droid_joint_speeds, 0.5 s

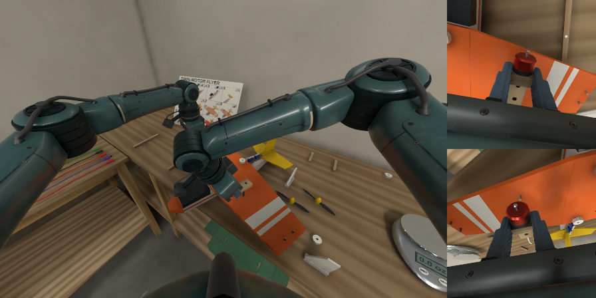R joints 107 3 -106 106 91 -98 155, 386 -26 140, 27 -41 -87, 83 56 0, 27. L joints 95 15 -97 56 96 -87 -16, 598 113 135, 2 0 -100, 83 55 1, 27. Torso joints 373. Base. Head 0 38. Camera 115 1 494, 79 0 -61, 0 -100 0

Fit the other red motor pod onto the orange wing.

[-0.08, -0.05, -0.08, -0.02, -0.08, 0.06, 0.05, 0.81, -0.03, 0.04, -0.09, 0.08, 0.02, 0.11, 0.04, 0.81, 0.002, 0.000, 0.000, 0.000, 0.00, 0.00]
